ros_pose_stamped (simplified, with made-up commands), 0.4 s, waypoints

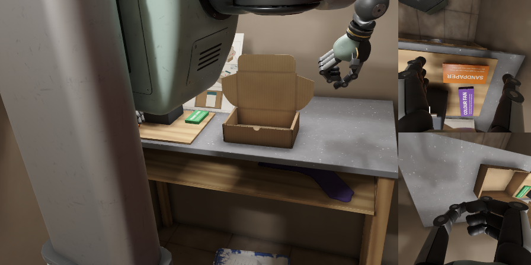R 632 -160 201, 13 31 -94, -43 87 23, 0, tips 0 -1 145, 23 11 109, 0 11 108, -23 11 108. L 416 521 58, -5 3 -100, -25 97 4, 126, tips 0 84 140, 23 -79 144, 0 -82 142, -23 -81 143. Base. Camera -403 -446 594, 71 54 -45, 56 -82 -9
right_pose: {position: {x: 0.6323, y: -0.1598, z: 0.2010}, orientation: {x: -0.211, y: 0.962, z: 0.141, w: 0.101}}
right_gripper: {position: 0.0000}
right_thumb: {thumb_x: 0.0000, thumb_y: -0.0006, thumb_z: 0.1454}
right_index: {index_x: 0.0230, index_y: 0.0108, index_z: 0.1086}
right_middle: {middle_x: 0.0000, middle_y: 0.0107, middle_z: 0.1085}
right_ring: {ring_x: -0.0230, ring_y: 0.0113, ring_z: 0.1084}
left_pose: {position: {x: 0.4156, y: 0.5209, z: 0.0582}, orientation: {x: 0.128, y: -0.991, z: -0.019, w: 0.024}}
left_gripper: {position: 0.1261}
left_thumb: {thumb_x: 0.0000, thumb_y: 0.0843, thumb_z: 0.1398}
left_index: {index_x: 0.0230, index_y: -0.0790, index_z: 0.1440}
left_middle: {middle_x: 0.0000, middle_y: -0.0816, middle_z: 0.1421}
left_ring: {ring_x: -0.0230, ring_y: -0.0806, ring_z: 0.1427}
base: {forward: 0.0000, left: 0.0000, turn_left: 0.000}

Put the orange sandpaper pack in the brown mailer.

right_pose: {position: {x: 0.6323, y: -0.1599, z: 0.2009}, orientation: {x: -0.211, y: 0.962, z: 0.141, w: 0.101}}
right_thumb: {thumb_x: 0.0000, thumb_y: -0.0006, thumb_z: 0.1452}
right_middle: {middle_x: 0.0000, middle_y: 0.0106, middle_z: 0.1086}
right_ring: {ring_x: -0.0230, ring_y: 0.0109, ring_z: 0.1087}
left_pose: {position: {x: 0.4289, y: 0.5254, z: 0.0312}, orientation: {x: 0.127, y: -0.992, z: -0.004, w: 0.003}}
left_thumb: {thumb_x: 0.0000, thumb_y: 0.0755, thumb_z: 0.1446}
left_index: {index_x: 0.0230, index_y: -0.0732, index_z: 0.1462}
left_middle: {middle_x: 0.0000, middle_y: -0.0743, middle_z: 0.1459}
left_ring: {ring_x: -0.0230, ring_y: -0.0745, ring_z: 0.1462}
base: {forward: -0.0001, left: 0.0000, turn_left: 0.000}
